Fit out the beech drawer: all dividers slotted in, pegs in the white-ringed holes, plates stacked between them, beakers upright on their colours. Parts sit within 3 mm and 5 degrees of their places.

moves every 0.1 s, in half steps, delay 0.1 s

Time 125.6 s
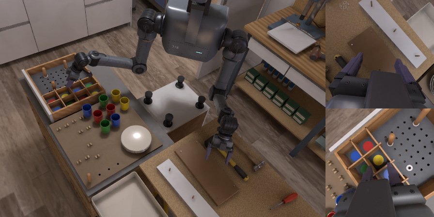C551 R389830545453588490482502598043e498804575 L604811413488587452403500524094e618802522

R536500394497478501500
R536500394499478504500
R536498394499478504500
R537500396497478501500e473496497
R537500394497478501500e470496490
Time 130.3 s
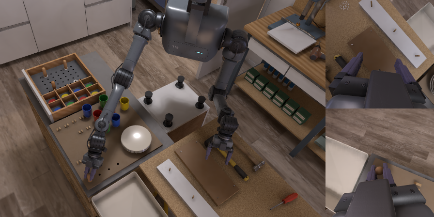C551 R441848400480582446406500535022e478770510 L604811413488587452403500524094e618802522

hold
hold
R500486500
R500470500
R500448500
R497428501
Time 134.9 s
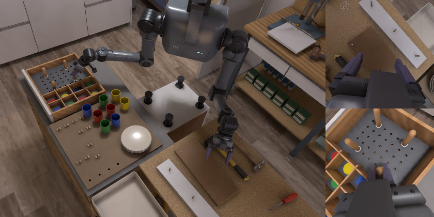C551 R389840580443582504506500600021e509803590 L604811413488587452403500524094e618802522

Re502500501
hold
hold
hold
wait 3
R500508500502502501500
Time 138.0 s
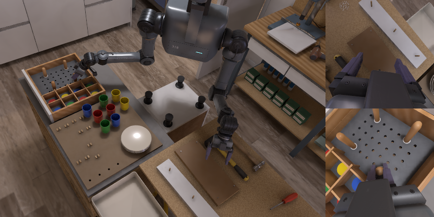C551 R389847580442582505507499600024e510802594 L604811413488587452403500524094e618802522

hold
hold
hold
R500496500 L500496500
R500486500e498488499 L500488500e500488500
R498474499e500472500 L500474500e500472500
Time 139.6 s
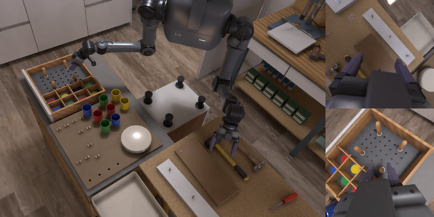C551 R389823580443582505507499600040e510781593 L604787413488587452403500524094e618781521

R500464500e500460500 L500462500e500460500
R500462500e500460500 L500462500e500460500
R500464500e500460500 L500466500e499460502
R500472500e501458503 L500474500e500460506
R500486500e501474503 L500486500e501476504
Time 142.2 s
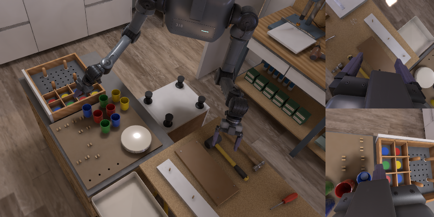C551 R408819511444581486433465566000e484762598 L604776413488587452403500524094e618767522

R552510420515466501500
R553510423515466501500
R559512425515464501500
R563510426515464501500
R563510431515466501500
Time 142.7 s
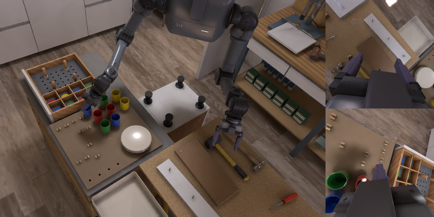C551 R423822490448583480417457535000e474761588 L604776413488587452403500524094e618767522

R567512432515466501500
R570512435515464501500
R573510438515464501500
R577512441515466501500
R580512443515466501500
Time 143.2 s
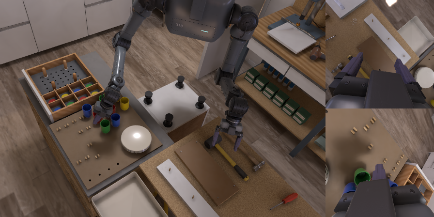C551 R442826472454586476412453499000e471762575 L604776413488587452403500524094e618767522

R584510444515466501500
R585510448515466501500
R588512451515464501500
R589514454515464501500
R584516458513468500500
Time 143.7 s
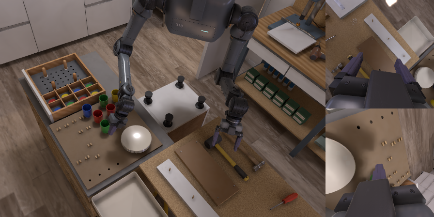C551 R465829457462589475419454464000e473762560 L604776413488587452403500524094e618767522

R572522463512474502500
R548526476508482501500
R525526487504490499500
R509522499
R503514499
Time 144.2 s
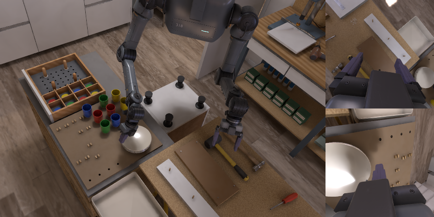C551 R479835450465591475427458446000e479762549 L604776413488587452403500524094e618767522

hold
R500502500
hold
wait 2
R498510499
R496524499
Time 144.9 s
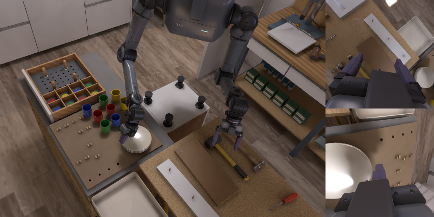C551 R479837450466591475427458446000e480762549 L604776413488587452403500524094e618767522

R496538499
R498544499498498499500
R503536503
R508524507
R514512509
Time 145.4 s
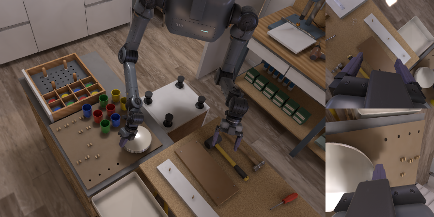C551 R479846450466590474427457446000e482762547 L604776413488587452403500524094e618767522

R515504511
R516502514
R518504515
R517502512
R512500508
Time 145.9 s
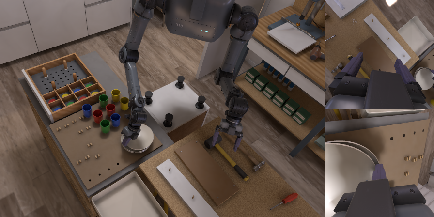C551 R484848453466590474428457446000e483763548 L604776413488587452403500524094e618767522

R503490503
R502476501500500500521
R514468509497500503500
R533468526495500509500
R557480544492500512500
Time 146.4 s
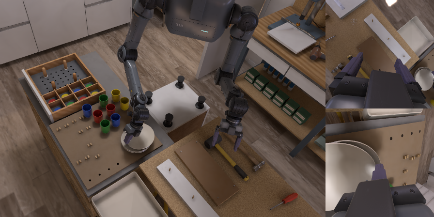C551 R487842455464589473428455447007e481763551 L604776413488587452403500524094e618767522

R571490553489500513500
R576494555489502515500
R576492555488502517500
R578492558489500515500
R575496559490500516500
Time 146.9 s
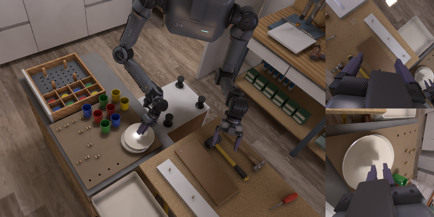C551 R507839470452580464435440453021e475759547 L604776413488587452403500524094e618767522

R567496552491500514500
R556496542492500512500
R539496530495500509500
R527498520498500506500
R515498511499500504500
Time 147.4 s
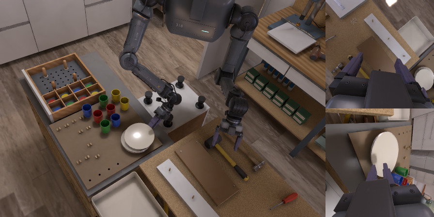C551 R522838481444572458442430458021e483755531 L604776413488587452403500524094e618767522

R510500508
R505500504
hold
hold
hold
R498508499
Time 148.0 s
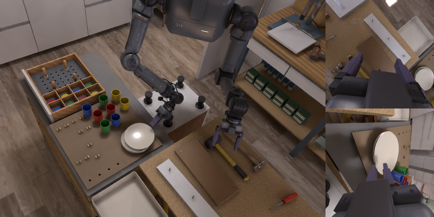C551 R523838483443571458443429458021e485755530 L604776413488587452403500524094e618767522

R497518497
R493526496
R492530493
R487528489
R485522489
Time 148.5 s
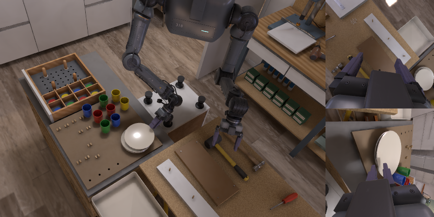C551 R522843482443571458443429458021e487758533 L604776413488587452403500524094e618767522

R484518490
R488514492
hold
hold
R500500500500500500479
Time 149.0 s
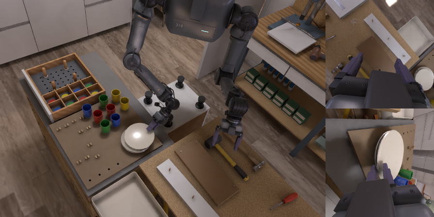C551 R519847479443571458443429458021e488760536 L604776413488587452403500524094e618767522

hold
hold
hold
hold
hold
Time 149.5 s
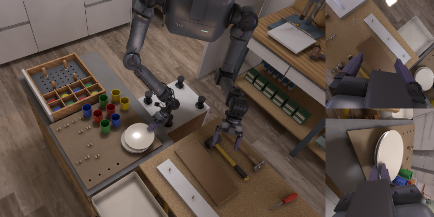C551 R519847479443570458444429458012e488759536 L604776413488587452403500524094e618767522

hold
hold
R498488499
R493472496
R489458490
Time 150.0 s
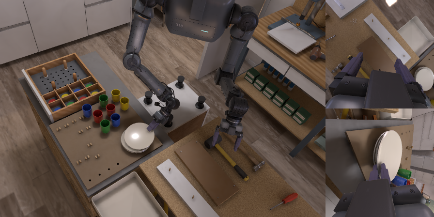C551 R518845479443570457444428458010e487759535 L604776413488587452403500524094e618767522

R484448486
R485436489
R485428493
R479424499
R463426509499500502500
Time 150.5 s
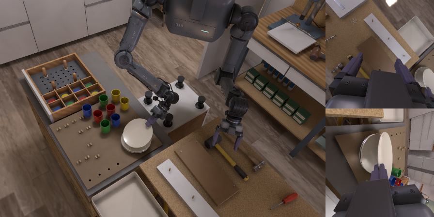C551 R515829477444571458443430458005e477751528 L604776413488587452403500524094e618767522

R435448523
R410476531
R397496537499502504500
R397500537
R397502537497500503500
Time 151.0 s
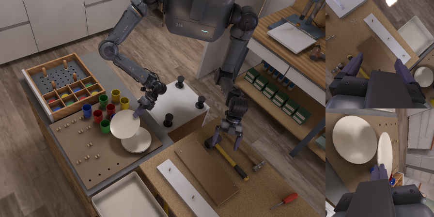C551 R493820485443570458444429458005e457739529 L604776413488587452403500524094e618767522

R396502539496500505500
R398502540
R400502540499502504500
R400502547498502506500
R401502549e458466556
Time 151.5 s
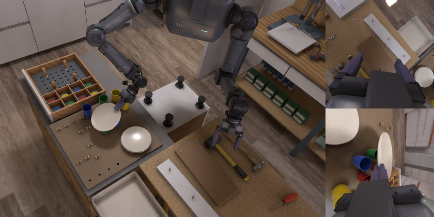C551 R466821496441568457445427459005e440728542 L604776413488587452403500524094e618767522

R403502550497500503500e459472571
R404504559e465474579
R406502559496500505500e470474583
R409500558
R411502563
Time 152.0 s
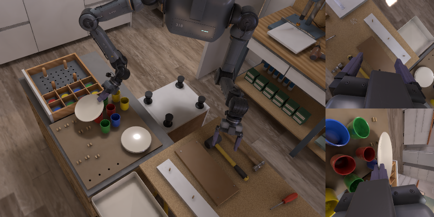C551 R440821512440566455447425460005e430719563 L604776413488587452403500524094e618767522

R413502566499502504500e484466560
R414500573498502506500
R420500576496500505500
R423500578
R425502580499500504500
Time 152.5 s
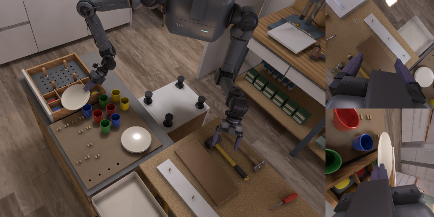C551 R417822531439564454448423462005e426710578 L604776413488587452403500524094e618767522

R428502583499502504500
R433502585497502503500
R437502588
R438502591498500506500
R442500592e507508523
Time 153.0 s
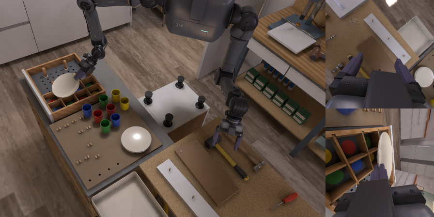C551 R399823555437563454449422463005e426705585 L604776413488587452403500524094e618767522

R445500594499500504500
R446500598497502503500
R452502594497500503500
R460502588499500504500
R465502579499502504500
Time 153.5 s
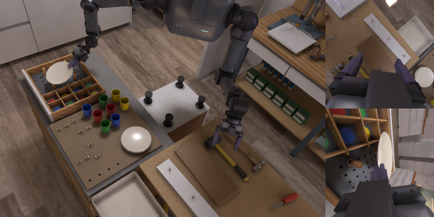C551 R384824581436561452452420464005e428710591 L604776413488587452403500524094e618766522

R473500561499502504500
R480498540
R489500521
R494498513
hold
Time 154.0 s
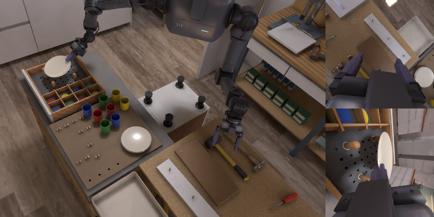C551 R379824594435560453452420464005e432716594 L604776413488587452403500524094e618766522

R499498502
hold
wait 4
R498508499497498501500
R498520499
R500536500
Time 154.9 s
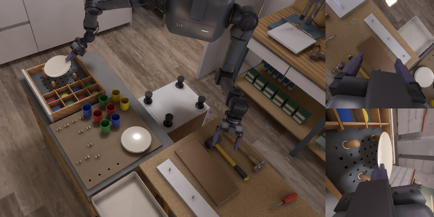C551 R379825594435559452452420464005e432718594 L604776413488587452403500524094e618766522

R497546501
R497550501
R497550501
R498542499
R498532499
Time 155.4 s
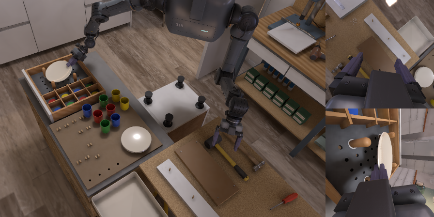C551 R378838594436559452452420464005e440731596 L604776413488587452403500524094e618766522

R494524498
R494518498
R496514499
R497510497500500500510
R498504499500500500509
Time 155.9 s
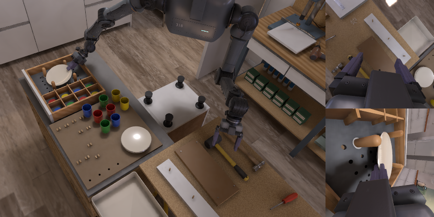C551 R377845594436559452452420464005e447739598 L604776413488587452403500524094e618766522

hold
R500500500
hold
hold
R500500500
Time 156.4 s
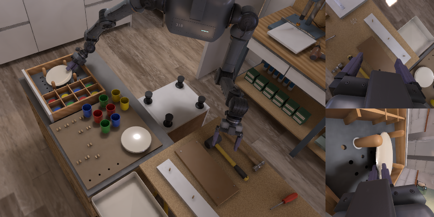C551 R377846593436559452452420464014e448740599 L604776413488587452403500524094e618766522

R503506503504500493500
R506512506509500486500
R506510506511500485500
R509510505511500485500
R509512505511500485500
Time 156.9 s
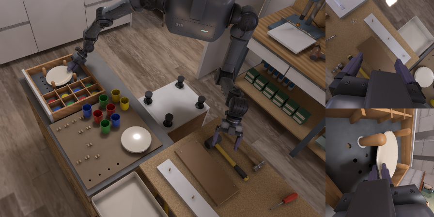C551 R379848595442568456445427460014e445736597 L604776413488587452403500524094e618766522

R507512504512500483500
R506510506514500484500
R504508506511500485500
R505508504511500485500
R507508504511500485500
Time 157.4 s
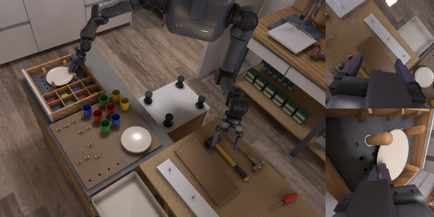C551 R380851596453581464435441452014e439731593 L604776413488587452403500524094e618766522

R505500504508500490500
R507492504
R508484507
R512480508
R507486504
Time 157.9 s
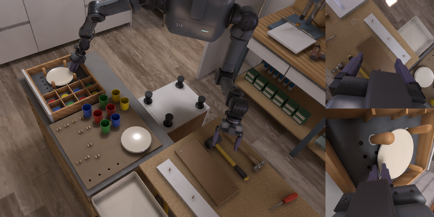C551 R383849598458585468432447450014e435725591 L604776413488587452403500524094e618766522

R502496501
hold
hold
R500486500
R500468500
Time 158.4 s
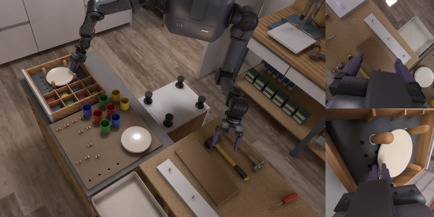C551 R383848598458585468432447450014e434723592 L604776413488587452403500524094e618766522

R499444497
R503430491500498500486
R516434465500492500500
R532450437501488498500
R544474413501486498500
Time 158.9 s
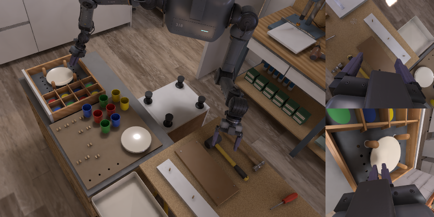C551 R386832593458585467434447447014e427706592 L604776413488587452403500524094e618766522

R547492404501484498500
R550502403501482498500
R550502403503482499500
R551500403503482499500
R551500403500482500500
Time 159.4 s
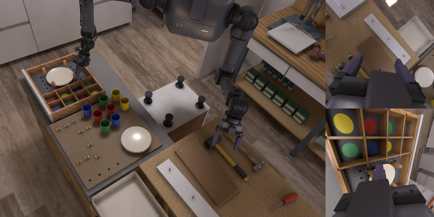C551 R399830566465586462442449436000e425695591 L604776413488587452403500524094e618766522

R555500405500482500500
R557500405503482499500
R556500407503482499500
R556500407503482499500
R560502410503482499500
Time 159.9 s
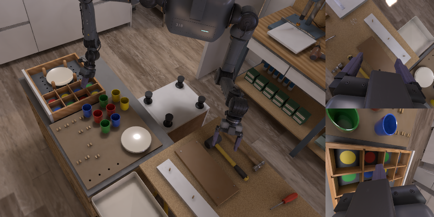C551 R414830540472587458454450427000e425696588 L604776413488587452403500524094e618766522

R562500409501482498500
R563500412501484498500
R563500412503484499500
R565500412503482499500e501528458
R567500413502482501500
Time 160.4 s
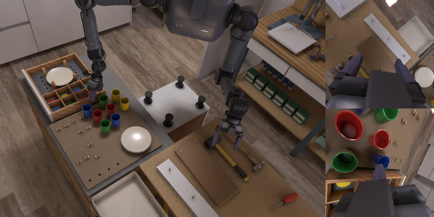C551 R431830515480588456466452419000e425703582 L604776413488587452403500524094e618766522

R568500415502482501500
R570502418503482499500
R570500418503482499500
R572498419503482499500
R575500420501482498500
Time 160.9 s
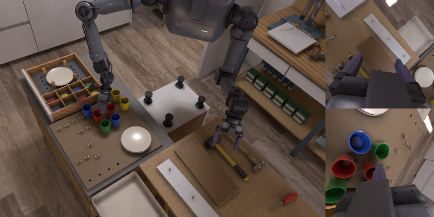C551 R450830492488589455481454413000e426711568 L604776413488587452403500524094e618767522

R575500420501484498500e522530434
R576500424503484499500e526528429
R577500422502482501500e530528430
R579502427502482501500e534528431
R581500428503482499500
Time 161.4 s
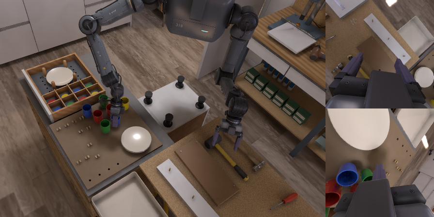C551 R471831470497589455496455411000e433720550 L604776413488587452403500524094e618767522

R581498428503482499500
R581498428503482499500
R583500429503482499500
R582502431501484498500
R573506438500486500500
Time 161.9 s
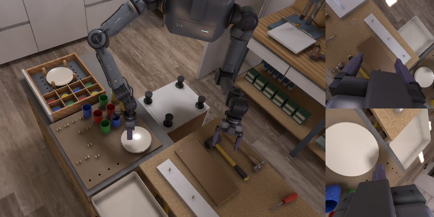C551 R493831450505590457510457410000e445727531 L604776413488587451403500524094e618767522

R561514449502486501500e559512444
R541520465502490501500
R521522482500496500500
R508522496
R502514501
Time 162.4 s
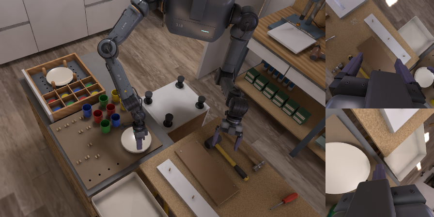C551 R505835440509591459518458411000e459731519 L604776413488587452403500524094e618767522

R502506501
hold
hold
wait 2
R499512497
R499528496
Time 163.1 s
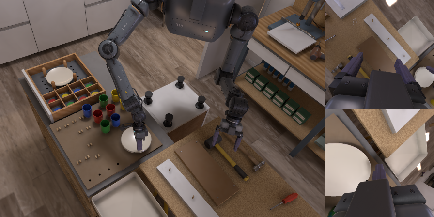C551 R506837440509591458518457411000e460732519 L604776413488587452403500524094e618767522

R504546495
R504556495
R503552499
R499540504
R496522513
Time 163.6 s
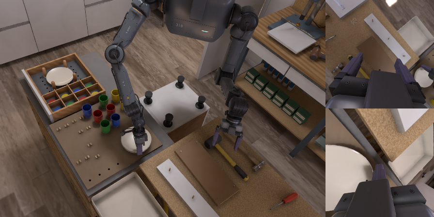C551 R506848439509591458518458411000e468738518 L604776413488587452403500524094e618767522

R496506518
R495500521
R495498521
R496498520
R496496513
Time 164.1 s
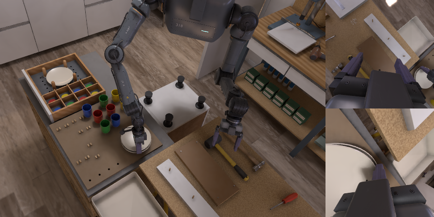C551 R505851443509590458518457411000e466739520 L604776413488587452403500524094e618767522

R498488506
R499476502500500500521
R496468518496500499500
R490468541491500497500e444480534
R485480571486500497500
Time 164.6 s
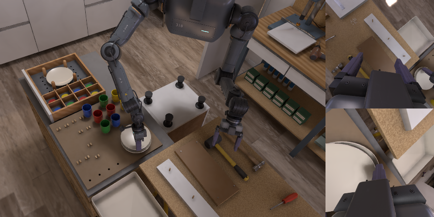C551 R505846446509590457518456412000e460737523 L604776413488587451403500524094e618767522

R482490587482500496500
R481496595480500496500
R481496595480500496500
R481496593480500496500
R482494591480500496500e470496564
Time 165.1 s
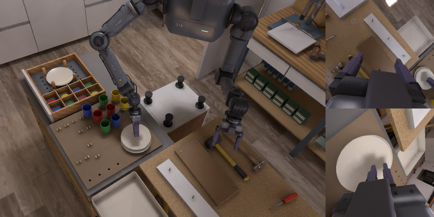C551 R500843469512582444516443420021e445734542 L604776413488587452403500524094e618767522

R483494583482500496500e478498552
R484496566484500497500
R489498547488498498500
R494500532492498499500
R496500518
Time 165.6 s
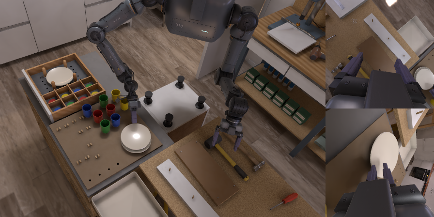C551 R496841489514572433515431429021e439733556 L604776413488587452403500524094e618767522

R498500512498500499500
hold
hold
hold
R501508498
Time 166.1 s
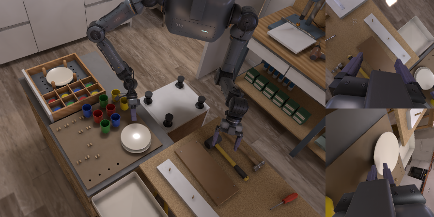C551 R495841492515571431515429431021e439734558 L604776413488587452403500524094e618767522

R501518496
R503526492500502500500
R504530489
R503528484
R504524480
